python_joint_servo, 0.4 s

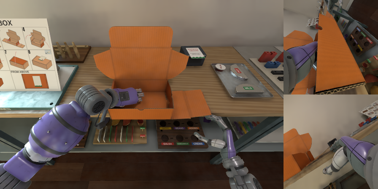R joints 3 8 18 97 140 -37 -63, 426 -249 827, 69 71 -14, 69 -58 43, 73, tips 15 3 124, 21 91 125, 4 90 125, -12 92 122. L joints 50 29 -37 112 35 -57 -44, 535 57 854, 60 8 -80, -22 97 -6, 77, tips 9 -1 124, 18 -92 125, 4 -93 125, -12 -94 122. Torso joints 421. Base. Head 0 48. Camera 167 0 1301, 67 0 -74, 0 -100 0
right.servo_j([0.047, 0.147, 0.311, 1.689, 2.452, -0.651, -1.093])
right.gripper.move(0.073)
right.move_thumb(0.015, 0.003, 0.124)
right.move_index(0.021, 0.091, 0.125)
right.move_middle(0.004, 0.090, 0.125)
right.move_ring(-0.012, 0.092, 0.122)
left.servo_j([0.872, 0.511, -0.640, 1.952, 0.610, -0.995, -0.761])
left.gripper.move(0.077)
left.move_thumb(0.009, -0.001, 0.124)
left.move_index(0.018, -0.092, 0.125)
left.move_middle(0.004, -0.093, 0.125)
left.move_ring(-0.012, -0.094, 0.122)
torso.move(0.421)
base.move(0.000, 0.000, 0.000)
head.move(0.001, 0.836)

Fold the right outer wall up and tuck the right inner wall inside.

right.servo_j([0.111, 0.309, 0.297, 1.780, 2.367, -0.745, -1.180])
right.move_index(0.021, 0.090, 0.125)
right.move_middle(0.004, 0.091, 0.125)
left.servo_j([0.875, 0.509, -0.647, 1.922, 0.621, -0.988, -0.773])
left.gripper.move(0.075)
left.move_thumb(0.015, -0.002, 0.125)
left.move_index(0.021, -0.092, 0.126)
torso.move(0.420)
